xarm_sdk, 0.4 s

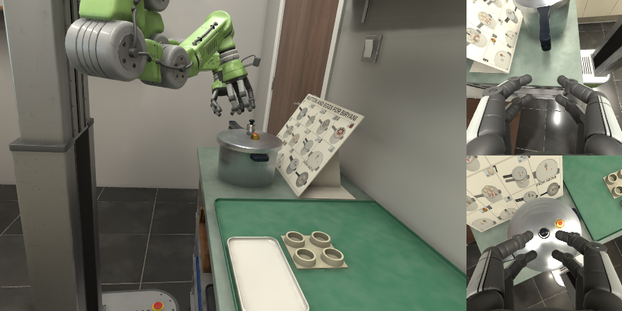R 401 100 234, 38 -18 -91, -43 -90 -1, 34, tips 19 -24 146, 18 25 145, -18 20 145, -18 -21 145. L 403 443 152, 12 -66 -74, -99 -2 -14, 40, tips 18 28 147, 18 -28 147, -18 -28 146, -18 28 146. Base. Camera 163 -843 409, 21 92 -33, 98 -19 10
right.set_servo_cartesian([401.3, 99.5, 234.3, -179.5, -25.0, -25.9])
right.set_gripper_position(228)
right.move_thumb(18.7, -24.4, 145.7)
right.move_index(18.4, 25.4, 145.1)
right.move_middle(-18.4, 20.2, 144.9)
right.move_ring(-18.4, -20.7, 145.0)
left.set_servo_cartesian([403.2, 443.1, 152.1, -169.4, -41.1, -95.8])
left.set_gripper_position(270)
left.move_thumb(18.3, 28.1, 146.8)
left.move_index(18.4, -27.9, 147.0)
left.move_middle(-18.4, -27.8, 146.5)
left.move_ring(-18.4, 27.9, 146.4)
base.move(0.0, 0.0, 0.0)

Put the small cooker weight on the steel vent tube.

right.set_servo_cartesian([348.8, 124.9, 267.6, -179.8, -25.0, -25.8])
right.set_gripper_position(265)
right.move_thumb(18.7, -27.9, 146.6)
right.move_index(18.4, 27.9, 146.2)
right.move_middle(-18.4, 27.0, 146.3)
right.move_ring(-18.4, -27.8, 146.4)
left.set_servo_cartesian([402.8, 443.5, 151.8, -169.4, -41.1, -95.8])
left.set_gripper_position(269)
left.move_index(18.4, -27.7, 147.0)
left.move_middle(-18.4, -27.9, 146.4)
left.move_ring(-18.4, 28.0, 146.4)
base.move(0.0, -0.1, 0.0)
